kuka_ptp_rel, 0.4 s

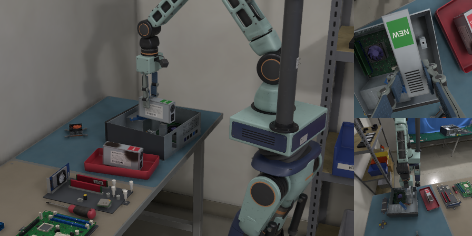R joints -13 31 -5 104 4 45 -1, 510 75 198, 0 0 -100, -11 99 0, 38. Torso joints 435. Base. Camera -775 1574 945, 56 -73 -38, -79 -61 0

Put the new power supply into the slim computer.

PTP_REL {A1 0.29, A2 1.52, A3 0.18, A4 0.48, A5 0.19, A6 -1.99, A7 -0.30}
GRIP(0.0)
